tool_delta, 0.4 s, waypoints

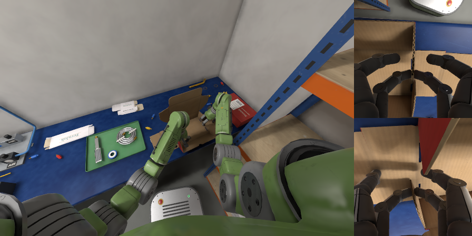R 212 724 495, -19 98 9, -90 -14 -42, 70, tips 17 -64 150, 18 21 146, -18 8 141, -18 -7 140. L 11 696 315, 0 100 1, -90 0 -43, 39, tips 18 28 131, 18 -28 130, -18 -7 139, -18 7 139. Base. Head -10 54. Camera 753, 0 81 59, 100 0 0

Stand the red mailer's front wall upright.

R503513504511520497504t502487495i500500500m500488494r500511495 L480501518500501500501t500500500i500499500m500511496r500489496 B500500500
